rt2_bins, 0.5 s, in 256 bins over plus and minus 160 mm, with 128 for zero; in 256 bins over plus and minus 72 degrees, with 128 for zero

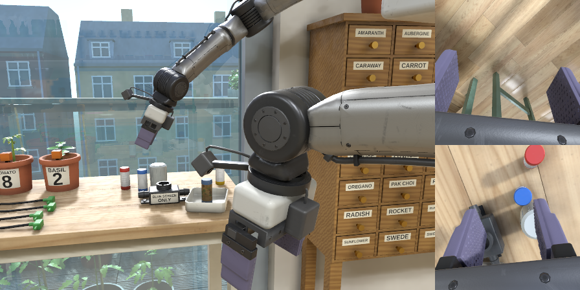R 411 -628 154, 40 -20 -89, -44 -90 0, 52. L 446 5 112, 2 -20 -98, -94 -33 5, 94. Base. Camera 680 338 331, -45 -87 -19, -89 46 -1

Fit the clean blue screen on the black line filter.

0 129 112 71 130 134 144 115 128 128 128 128 128 128 0 128 128 128
